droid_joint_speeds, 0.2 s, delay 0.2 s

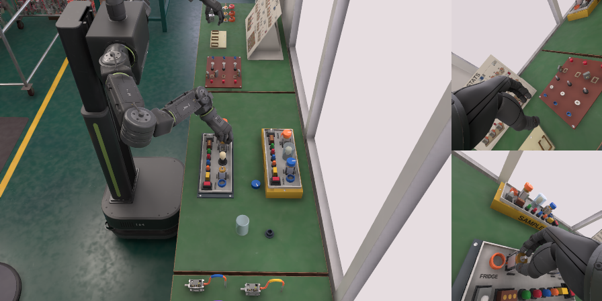R joints 91 72 -111 133 39 -78 99, 442 -290 61, 1 1 -100, 89 -45 0, 19, tips 12 22 105, 20 53 106, 5 55 105, -8 34 52, -18 34 47. L joints 127 102 -113 131 83 -69 17, 394 359 190, 0 0 -100, -97 26 0, 36, tips 13 -15 105, 20 -64 106, 6 -64 105, -9 -34 55, -18 -33 50. Torso joints 724. Base. Camera 448 -1297 1090, 0 68 -74, 100 0 1

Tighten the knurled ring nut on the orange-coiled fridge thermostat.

[0.00, 0.02, 0.00, 0.01, -0.01, 0.02, -0.03, 0.80, -0.002, -0.016, 0.003, 0.003, 0.011, 0.004, 0.000, 0.000, 0.000, 0.000, 0.000, 0.000, 0.000, 0.000, 0.000, 0.00, 0.00, 0.00, 0.00, 0.00, 0.00, 0.00, 0.55, 0.000, 0.000, 0.000, 0.000, 0.000, 0.000, 0.000, 0.000, 0.000, 0.000, 0.000, 0.000, 0.000, 0.000, 0.000, 0.000, 0.000, 0.000, 0.00]
